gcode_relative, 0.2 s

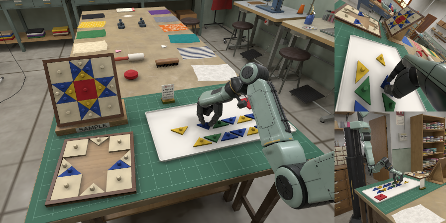R 553 -223 32, 0 0 -100, 94 34 0, 2, tips 19 40 149, 21 71 151, 7 52 89, -14 48 79. Base. Camera 245 339 583, 53 -57 -63, -73 -69 0

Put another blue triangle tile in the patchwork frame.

G91 G1 X-0.1 Y-0.1 Z-0.3 A0.0 B0.0 C0.0 S0.0
M100 (thumb) 1.0 2.8 -1.6
M100 (index) 0.7 -3.3 -1.4
M100 (middle) 0.0 0.0 -1.1
M100 (ring) 0.0 0.0 -1.1
